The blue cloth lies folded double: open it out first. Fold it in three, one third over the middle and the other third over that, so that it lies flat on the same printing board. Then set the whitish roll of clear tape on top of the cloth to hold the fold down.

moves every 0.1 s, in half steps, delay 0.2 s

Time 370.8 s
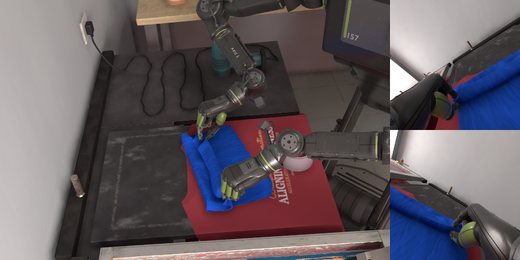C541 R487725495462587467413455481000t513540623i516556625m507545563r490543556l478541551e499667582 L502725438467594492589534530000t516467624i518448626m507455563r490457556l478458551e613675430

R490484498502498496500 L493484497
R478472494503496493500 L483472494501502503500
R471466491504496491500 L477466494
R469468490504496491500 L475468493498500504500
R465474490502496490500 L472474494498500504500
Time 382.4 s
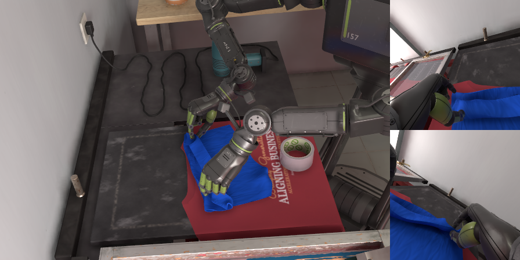C541 R480721493466588467412458477000t513540623i516556625m507545562r490543556l478541551e499664585 L494718442489599511581503558028t515484625i515424626m506457574r490460566l479461560e596662440

L499494511500534496500
L500494509499526497500
hold
L504498502500502500500
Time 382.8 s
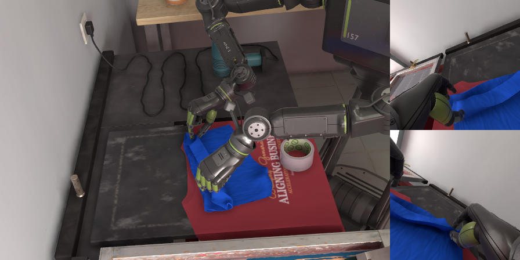C541 R480721493466588467412458477000t513540623i516556625m507545562r490543556l478541551e499664585 L493717444495599513593500538028t515484625i515424626m506457574r490460566l479461560e595661441

hold
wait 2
L503510495503500493500
L503522488507500485500
L507526490506502487500
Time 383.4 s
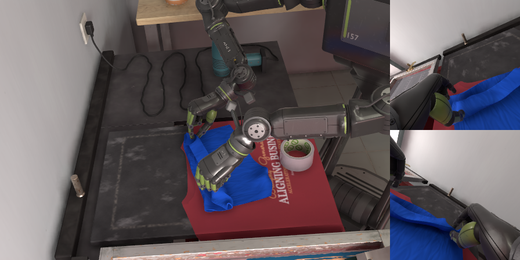C541 R480721493466588467412458477000t513540623i516556625m507545562r490543556l478541551e499664585 L493718444496599513593499537028t515484625i515424626m506457574r490460566l479461560e594662442

L510524493502502490500
L517522497
L524518500
L530510503
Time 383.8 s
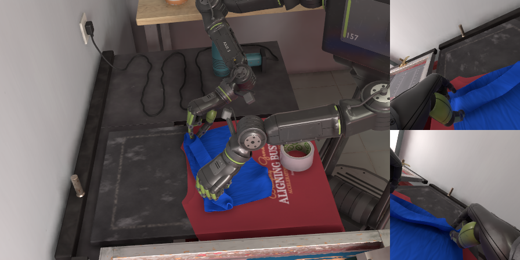C541 R480722493466588468412458477000t513540623i516556625m507545562r490543556l478541551e499664585 L494724442505598517593489536028t515484625i515424626m506457574r490460566l479461560e591663446

L532502506
L532498506
L530494507
L517494506
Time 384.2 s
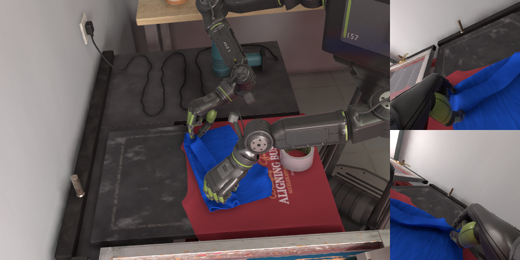C541 R480721493466588467412458477000t513540623i516556625m507545562r490543556l478541551e499664585 L499726443505599516593490536028t515484625i515424626m506457574r490460566l479461560e596665440

L508498502
hold
hold
hold
hold
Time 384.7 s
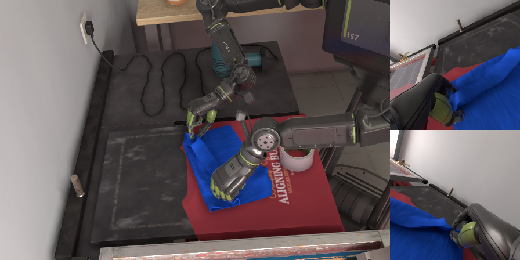C541 R480721493466588467412458477000t513540623i516556625m507545562r490543556l478541551e499664585 L503726444505599516593490536028t515484625i515424626m507457574r490460566l479461560e600665437

hold
L495496497503500497500
L488496497505500494500
L487498499505500489500
L491500500505500489500
L497502501504500491500
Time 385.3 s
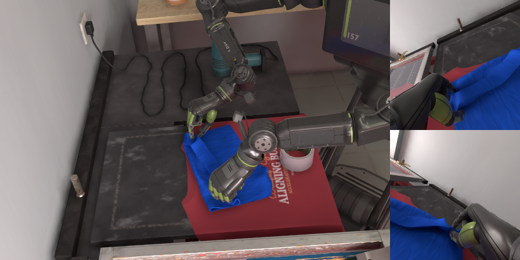C541 R480721493466588468412458477000t513540623i516556625m507545562r490543556l478541551e499664585 L501726443509598519592485536028t515484625i515424626m506457574r490460566l479461560e595664442

L504504502503500493500
L513502501503500495500
L520500505i501499500
L524502505
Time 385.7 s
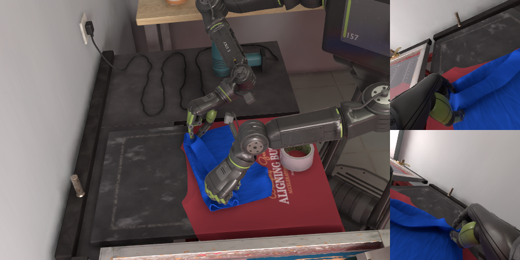C541 R480721493466588467412458477000t513540623i516556625m507545562r490543556l478541551e499664585 L500727443515596522591478535028t515484625i515424626m507457574r490460566l479461560e592664446

L524502505i501501499
L518500504
hold
Li500502500
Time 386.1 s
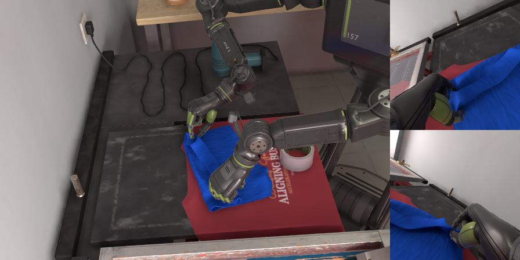C541 R480721493466588467412458477000t513540623i516556625m507545562r490543556l478541551e499664585 L504726444515596522591477535029t515484625i515421626m506457574r490460566l479461560e595664441

hold
hold
L508496502498502499500i499502500
L512494503
L514490502
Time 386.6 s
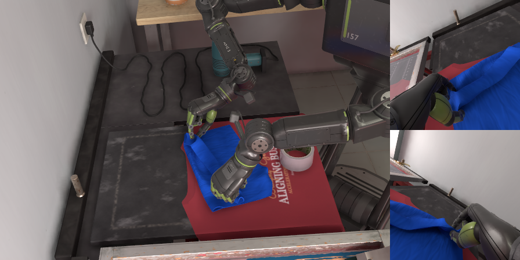C541 R480721493466588467412458477000t513540623i516556625m507545562r490543556l478541551e499664585 L505726444516596522591477535029t515484625i515423625m506457574r490460566l479461560e596664441

L516484503
L518482504499500502500
L520484505i500499501
L520488505
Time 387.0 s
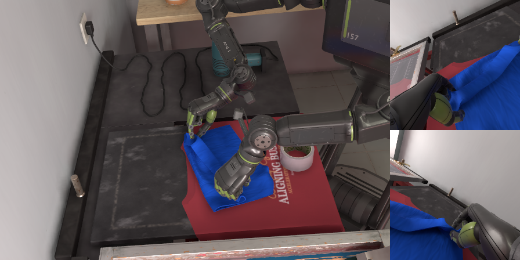C541 R480721493466588467412458477000t513540623i516556625m507545562r490543556l478541551e499664585 L508724445516597521591478534028t515484625i515424625m506457574r490460566l479461560e599663437

L520490505
L515494505
L508496502
hold
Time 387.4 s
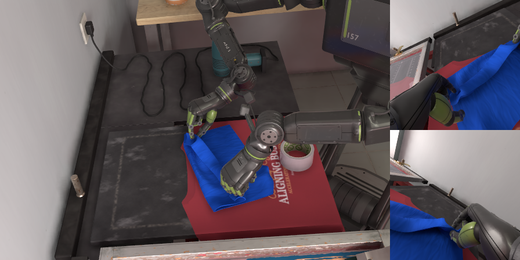C541 R480721493466588467412458477000t513540623i516556625m507545562r490543556l478541551e499664585 L511722446516597521591478534029t515484625i515423626m506457574r490460566l479461560e602662433

hold
L502486501497504503500
Rt503506498i501493497m500500502r500500501l500500501 L505474503495506506500e509496491
Rt502492501i500506500r500499504 L515468500491508509500e520494481
R503490499t502480502i499518501m500499506r500498509l501498504 L523472497491510511500
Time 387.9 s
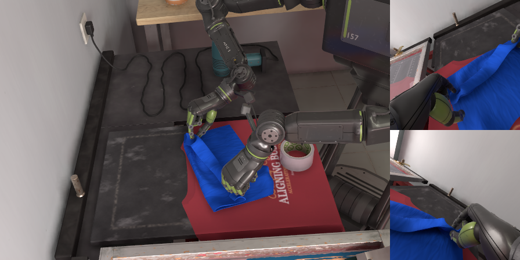C541 R480722493466588467412458477000t513540623i516556625m507545563r490543556l478541551e499664585 L511721446515597519592480533029t515484625i515423626m506457574r490460566l479461560e604661432

R504476500t502477502i499520501m500499509r500498505l501498507 L528480495491510511500
R505464503502500501500e497480503 L534488498491508509500
R515458511506498496500t500492500m500500506r500500502 L536494499492508507500
R528460521511496490500l500500502 L536500499491508509500
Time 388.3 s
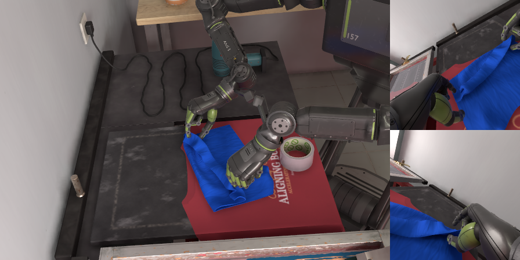C541 R481718493466588468412458477023t515520625i515574626m507544570r490541563l479539557e498662585 L516716445508599511595489528029t515484625i515423626m506457574r490460566l479461560e611660426

R540472532516494485500r500500502 L537510501491508509500
R549490538521492483500r500500502 L536516503491508509500
R553502538524492482500 L531516503491508509500
R552508535523492480500t500501500 L524516505493506506500
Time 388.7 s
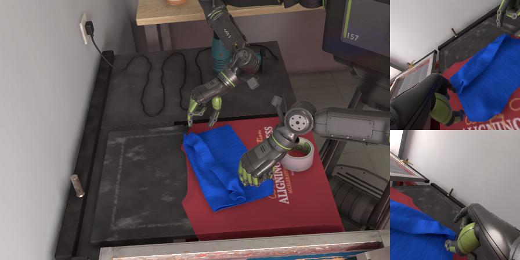C541 R487712499475594475410468470030t515516625i515577626m507544574r490541565l479539559e499657591 L523717445502600504597498522029t515484625i515423626m506457574r490460566l479461560e620661421

R548516529522492481500 L514510504497504503500
R547524522521492483500
R540528514518494484500
R530526507515496487500
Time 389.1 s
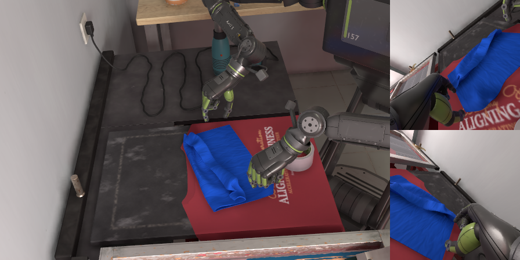C541 R499716507490599491409487460029t515516625i515577626m507544574r490541566l479539560e499656592 L527720445497600500598503519029t515484625i515423626m506457574r490460566l479461560e623663420

R516514503
R506502501503498499500
Re498492495
hold
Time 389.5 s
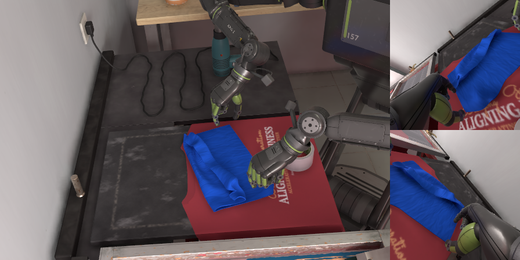C541 R504720508497600499410497457029t515516625i515577626m507544574r490541566l479539560e499657590 L527720445498600500598502519029t515484625i515423626m506457574r490460566l479461560e623663420

hold
R503500499 L502500501
R500514500498500499500 L502516510500504500500
R497530501 L503532517500508500500
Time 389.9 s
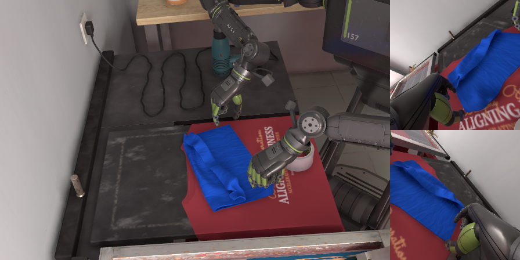C541 R504720508497600500410497457029t515516625i515577626m507544574r490541566l479539560e498656589 L527720445498600500598502519029t515484625i515423626m506457574r490460566l479461560e623663420

R497534501 L503536517499508502500
R498528499 L504530511499506502500
R500518500 L504518506
R502508501500502500500 L504508502
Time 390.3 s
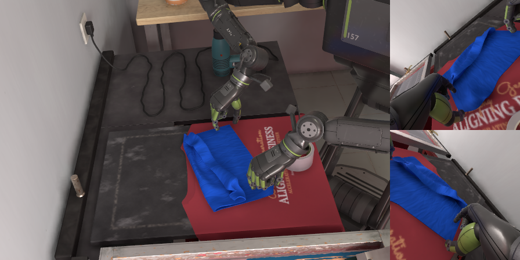C541 R503727508498600499410497457029t515516625i515577626m507544574r490541566l479539560e499659589 L527727448497600500599503514029t515484625i515423626m506457574r490460566l479461560e622667421

R504504502 L503504499
R503502499500500500500 L503504499i500500499
R503502499
hold
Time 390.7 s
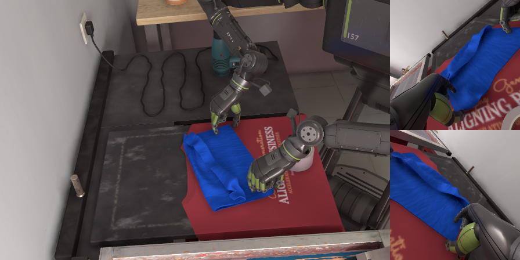C541 R503729508498600499410497457029t515516625i515577626m507544574r490541566l479539560e499659589 L527729449497600500599503513029t515484625i515423626m506457574r490460566l479461560e622668422

Li501500500
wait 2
R504502502500500500500 L504502502499500502500
R504502502499500502500
L504502500501500503500
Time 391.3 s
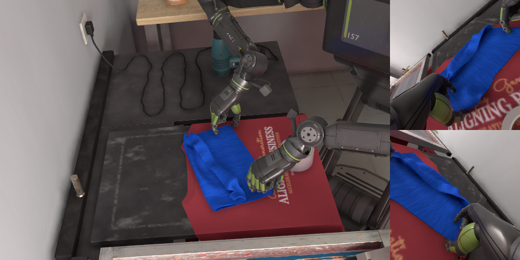C541 R503729508497600498410497457029t515516625i515577625m507544574r490541566l479539560e499660589 L527729448497600499599504513029t515484625i515423625m506457574r490460566l479461560e623668422

L503504499
R502504501 L502504501500500500500
hold
hold
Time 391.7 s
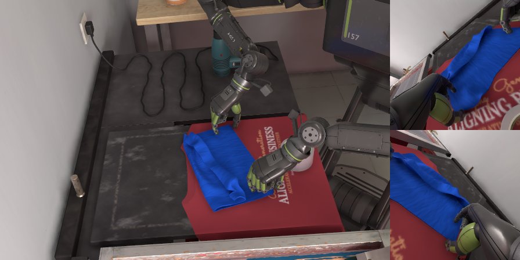C541 R503729508496600498410496457029t515517625i515577625m507544574r490541566l479539560e499660589 L527729448495600499599505513029t515484624i515423625m506457574r490460566l479461560e623668422

hold
hold
Rt500500499 Li499501501
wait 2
Rt500503500i500497500 Lt501496500i500504500
Lt501495499i501507499
Rt500502501 Lt501489499i501512498m500500497r500500498l500500498
R504502502t500503500i500496500 Lt501484497i502517496r500500497l501500497
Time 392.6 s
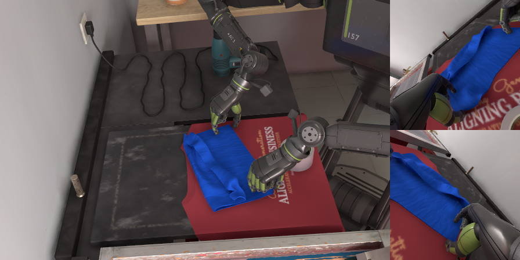C541 R503729508496600498410496457029t515516624i515577625m507544574r490541566l479539560e499660589 L527729449495600499599505513028t515483624i515424626m507457574r490460566l479461560e623668422

Rt500502500i500497500 Lm500500497
Rt500504500i500496500 Lt501492499i501508499m500500497r500500497l501499497
Rt500503500i500497500 Lt500499501i500501501m500500497r500500497
Rt501505499i501495499m500500499 L504502500t500503501i500499501m500500497l500500498
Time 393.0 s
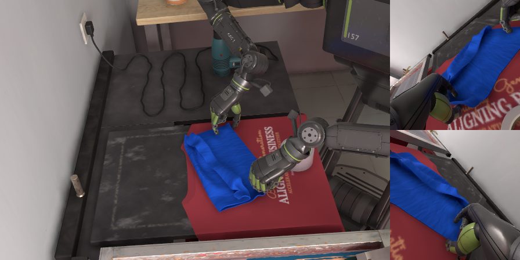C541 R503729508496600498410496457028t515516624i515576626m507544574r490541566l479539560e499660589 L527730449495600499599505513007t516469622i516438623m507457570r490460563l479461556e623668422

Rt500503500i500497500m499500500 L504504500t500502501m500500497r500499497l500500498
Rt501504499i501495499 Li499499501m500499498r500499499l500499499
Rt500509499i501490499m500500498r500500498l500500498 Lt500502501i499498501m500500501l500499500
Rt501515498i502484497m500500497r500500497l501500497 Lr499500502l500500502
hold
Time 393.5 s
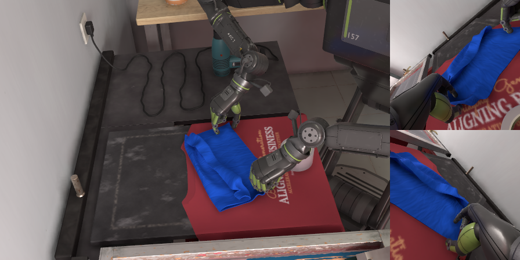C541 R503729508496600498410496457024t515520624i515575625m506544574r490541566l479539560e499660589 L527729449495600499599505513008t515471623i516438624m507456566r491459560l479460554e623669422

R504504500t500510498i501487497m500500497r500500497l501501497 Lm500500502r500500502
Rt500505499m500500497r500500497 Lt500504500i499494501m500501503r500500502l500501502
Rt500501500i500497500m500500497l500500498 Lt500505501i499492502m500501504r500500502l501501503
Rt500497501i500500501m500500497r500500497l500500498 Lr500500502
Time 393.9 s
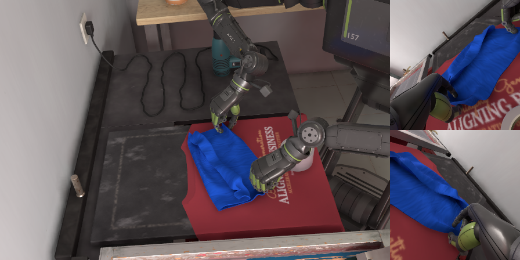C541 R503730508496600498410496457002t516535622i516560623m506544569r490541562l479540555e499660588 L527729449495600499599505513008t515471624i516438624m507457569r490459562l478460556e623668422

R504502502i500501501m500500497l500500498 Lt500505501i499491502m499500502r500500502l500500502
R504504502t499496501i499502501r499501498 Lt500505501i499490502m499499502r500500502
Rt499491502i498510502m500500508r500500507l500499506 Lt500505501i499490502l500500501
Rt499490502i498512502 L503504499t500506501i499489501
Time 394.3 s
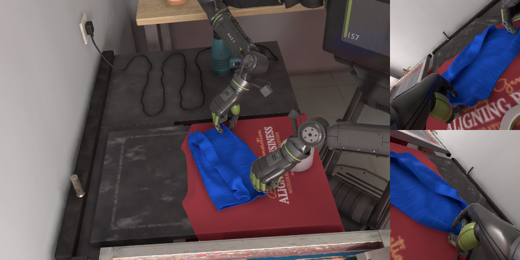C541 R503730508496600498410496457004t516533623i516561624m506544566r491540559l479540553e499660588 L527729449495600499599505513011t515473624i516436625m506458572r490459565l479461559e623668422

R500498500500500500500t499489502i498514502m500500507 L502498501500500500500i499489501m500499501
Rt500488502i499513502 Li499490501
Rt500491501i499510502 Lt500504500
L503500499
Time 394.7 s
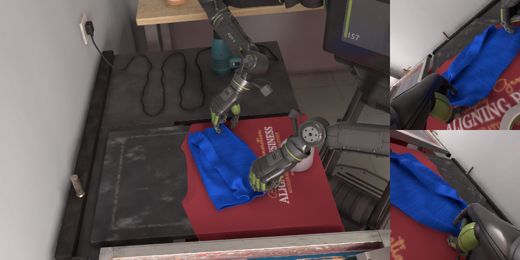C541 R503729508496600497410495457017t515525624i515570625m506543574r491540566l479539559e499660589 L527729449495600499599505513020t515477625i515427626m506456574r490459566l479461559e623668422

Li499498500
R504502502 Li499499500
Rt500498500i500503500 Lt499502500i499500500
Rt500499500 Lt499499500i499501500
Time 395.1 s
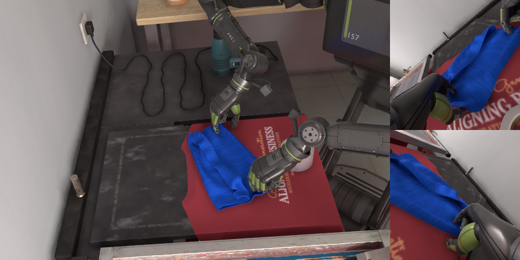C541 R503729508496600497410495457022t515521625i515573626m506543574r491540566l479539560e499660589 L527729449495600499599506513022t515479624i515426626m506456574r490459566l479461559e623668422

Ri500502500 Lt500499500i500502500
Rt500500501i500501500 Lt500498500
Rt500501500 Li500503499
Rt500504500i500496500 Lt500496500i500507499
Rt500506500i500494500 Lt500495500
Ri500494500 L502500501i500505500
Rt500504499i500495499 Lt500499500i500502500
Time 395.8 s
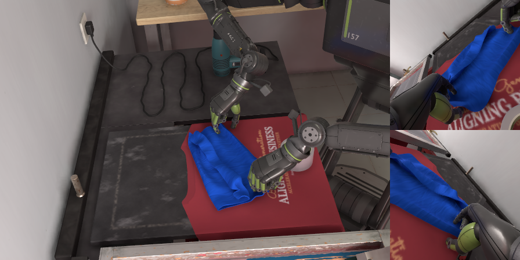C541 R503729508496600497410495457021t515522625i515572626m506543574r491540566l479539560e499660589 L527729449495600499599505513017t515475625i515430625m506456574r490459566l479461559e623668422

Rt501510498i501490498m500500499r500500499l500500499 Lt501493499i501508499m500500499r500500499l500500499
Rt501506499i501494499m500501500r499500500l501500500 L502502501t501488497i502513497m500500497r500500497l501500497
Rt501509498i501491498m500500498r499500498l500500499 Lt501485496i502516496
Rt501511497i502488497m500500497r500500497l500500497 L504504500m500500497r500500497
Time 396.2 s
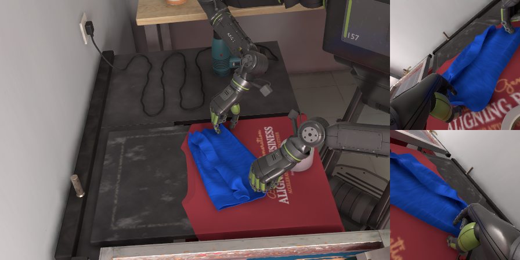C541 R502729508496600497410495457011t515528624i515566625m506543574r490540566l479539559e499660589 L527729448494600499599506513008t516469624i515434625m506457573r490459564l479461558e623668422

Rt501512497i502486496l501500497 Lt500496499i501505499m500500497r500500497l501500497
R504502500t499494501i499504501m500500502r500500502l500500501 Lt500501501i500501500m500500497
Rt499490503i498510503m500500502r500500502l500500502 L504502500t500503501i500499501m500500497r500500497
R503502499t499489503i498512503m500500502r500500502 L504504502m500500497l500499498
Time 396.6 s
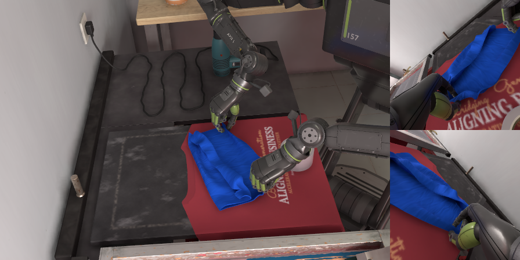C541 R502730508496600498410496457000t516537622i517557623m506543571r490540563l479539557e499660589 L527730448494600499599506513000t516462622i516441623m506456569r490460561l479461555e623669422

Rt499492502i498512503m500500501r500500501l500500501 Lt499503501i499499501r500499499l500499499
Ri498511502 Li499498501m500499500l500499500
Rt500498501i499504502 Lt500501501i500499501m500500502r500499502l500500502
R501502503t500504500i500498500 Lt500495499i500504499
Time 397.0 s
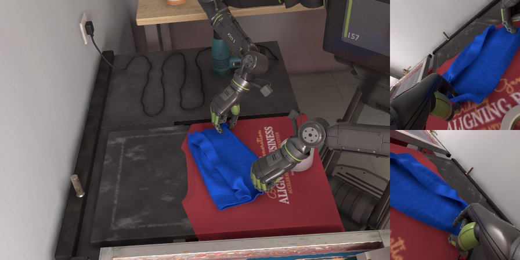C541 R503729508496600497410495457007t515531624i515563625m507543574r490540566l478539559e499660588 L527729449494600499599506513002t516465623i516441624m506456566r490459559l479460553e623669422

Rt501510498i501492498m500500497r500500497l501501498 Lt501492498i501507498m500500499r499499499l500500499
Rt501515496i502487496 Li501505498m500500497r499500497
Rm500500497r500500497l501500497 L504504500i501505499r500499497
R505502503i502491497m500500497r500500497l500500498 Lt500492498i501508498m500499498r500499498l500499498
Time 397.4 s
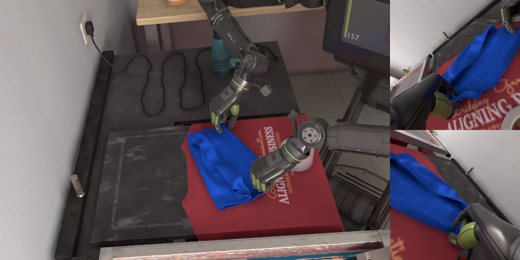C541 R502729508496600497410495457000t516539623i516558624m507543572r490540564l479540558e499660589 L526730449494600499599506513000t516462623i516442624m506456566r490458559l479460554e623669422

Rt501508497i502491497m500500497r500500497l500500498 Li501509497m500499498r500499498
Ri502490497m500500497r500500497l500500498 Lt500492497i501510497
R504504500i501490497m500500497r500500497l501501498 Lt501492497r500499499l500499499
Rm500500497l501501498 Lm500500499
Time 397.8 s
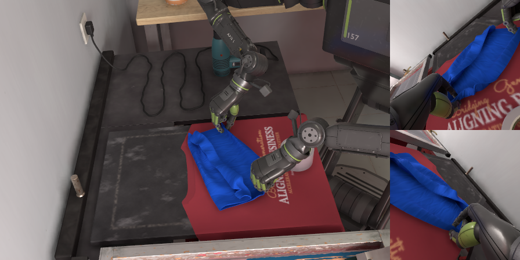C541 R502729508496600497410495457000t516540622i517558624m507543568r490540561l479540555e499660589 L526729449494600499599506513000t516460623i516442624m506455564r490458557l478459552e623669422

Rm500500497r500501497l500501498
R505504503t501509497m500500497l500500498 Li502511496
Rm500501498l500500498
Rm500501498r499501499l500501499
R505492503l500501499 L503494499
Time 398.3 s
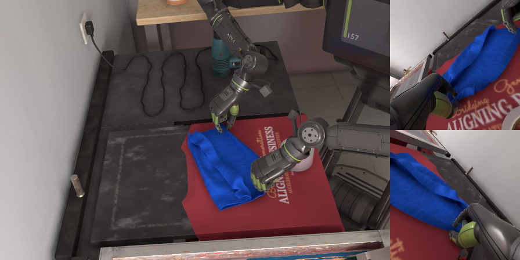C541 R502729508496600497410495457000t516540623i516557624m507544564r490541557l479541552e499660589 L526729449494600499599506513000t516460623i516443624m506455563r490457556l478458551e623669422

R505472503i502490496r499502499 L498472499502498496500
R498448499503502499500 L490450498
R493434497 L482432496498496499500t500491497
R485432495500502500500i501490497 L477430494
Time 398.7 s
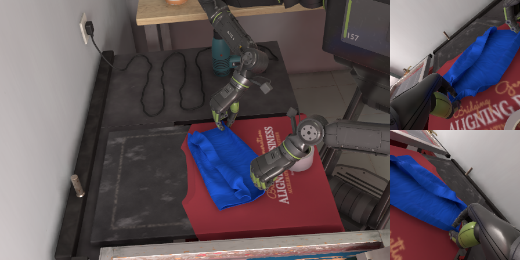C541 R502724508497600498409496458000t516539623i516557624m507545563r490543556l478542551e499658590 L525724448496600500599504514000t516461623i516443624m506455563r490457556l478458551e622665421

R477434494497502501500 L470432493500496504500
R473436492495502502500 L466436489499496506500
R469438490494502504500t501510497 L464438488498496508500
R465438490494502504500i502490496 L463438490498496508500
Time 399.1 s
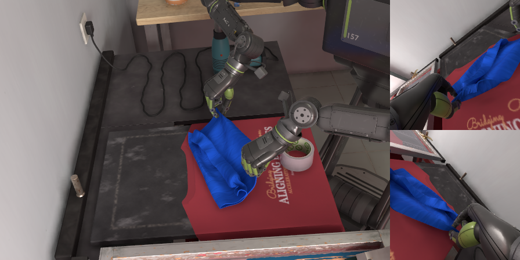C541 R497710507496600497409495459000t516539623i516556624m507545563r490543556l478542551e499653592 L519710446494600499598506517000t516460623i516443624m506455563r490457556l478458551e617658422

R465438490494504504500 L463438490498496508500
R468438492i502489496e499478506 L463436490498498508500
R470436493497502501500e499476502 L467436489497498505500
R475432493497502501500 L471434491498496504500
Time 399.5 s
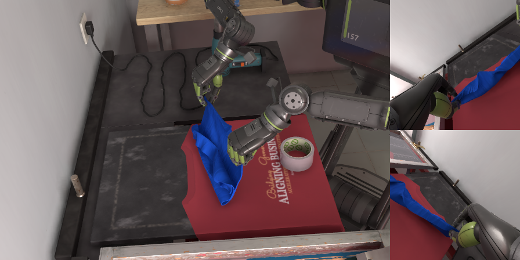C541 R490698505494600493408492461000t516540623i516557624m507545563r490543556l478542551e499650594 L511698444489599498597511519000t516460623i516443624m506455563r490457556l478458551e613653423

R477432494498502499500t501510496 L476430491
R481430493499502497500 L481430493500496500500
R487428494499502497500 L485428495500496500500
R495426497500502496500 L493426497501496498500
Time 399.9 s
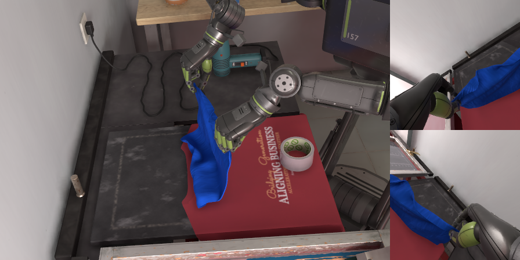C541 R483682503495600492408492463000t516539623i516557624m507545563r490543556l478542551e499645593 L503682442487599497597513522000t516460623i516443624m506455563r490457556l478458551e607644427

R503426499501500494500 L502424501503498495500
R511426501503500495500 L510424502502500492500
R517428501503500495500e497470479 L516428503502500492500
R519432502503500495500 L519434502502500492500
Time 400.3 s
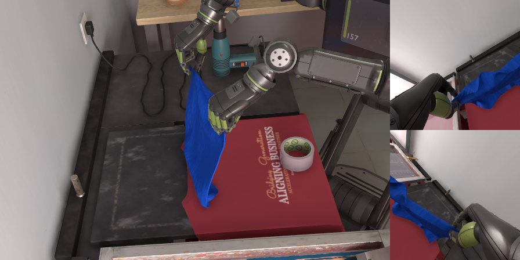C541 R483666503499600492407496463000t516539623i516556624m507545563r490543556l478542551e498640590 L503666442491600498597509523000t516460623i516443624m506455563r490457556l478458551e604635430

R518442504503500495500 L518444504502500492500
R514460504 L514460504503500495500
R506482501 L508482502
hold
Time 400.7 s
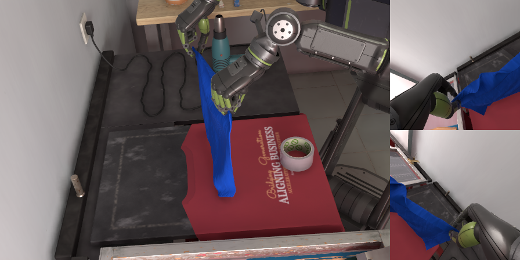C541 R487655504503600494407500463000t516539623i516556624m507545563r490543556l478542551e498636587 L506655443496600499597504523000t516460623i516443624m506455563r490457556l478458551e604629432

L503498499
hold
hold
hold
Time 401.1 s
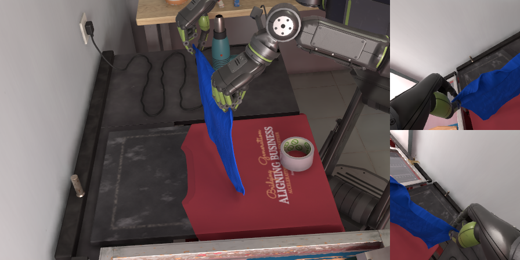C541 R487654504503600494407500463000t516539623i516556624m507545563r490543556l478542551e498635587 L506654443497600500597503523000t516460623i516443624m506455563r490457556l478458551e604627433

R504498502
hold
R504498502
hold
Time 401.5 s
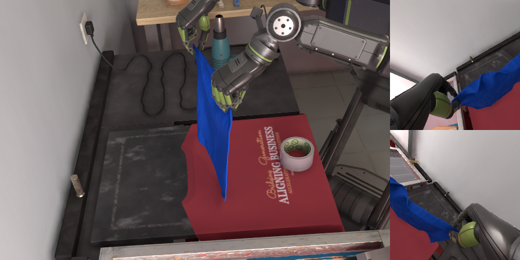C541 R487654504503600494407500463000t516539623i516556624m507545563r490543556l478542551e498635587 L506654443497600499597503523000t516460623i516443624m506455563r490457556l478458551e604627433

hold
hold
hold
hold
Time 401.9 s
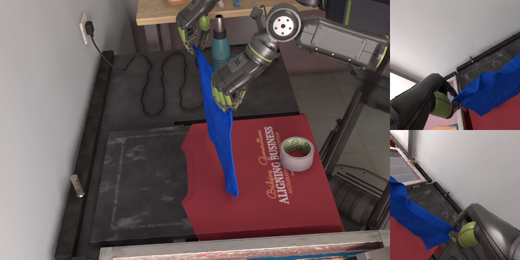C541 R487654504503600494407500463000t516539623i516556624m507545563r490543556l478542551e498635587 L506654443497600500597503523000t516460623i516443624m506455563r490457556l478458551e604627433

hold
hold
hold
hold
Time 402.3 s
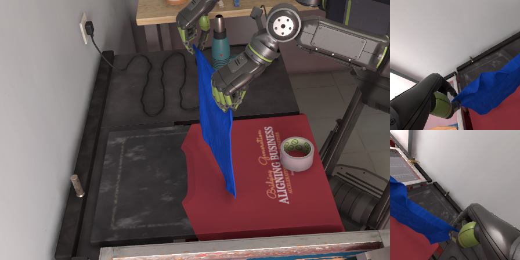C541 R487654504503600494407500463000t516539623i516556624m507545563r490543556l478542551e498635587 L506654443497600500597503524000t516460623i516443624m506455563r490457556l478458551e604627433

hold
hold
hold
hold
